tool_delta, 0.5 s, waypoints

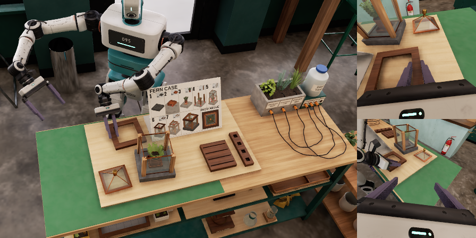R -486 1399 1233, 66 62 -42, -53 0 -85, 128. L -185 1568 1228, 30 64 -70, -92 0 -40, 28. Base. Camera 1600, 8 75 66, 99 -11 0

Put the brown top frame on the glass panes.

R500500500 L524501479500500500472 B500500500
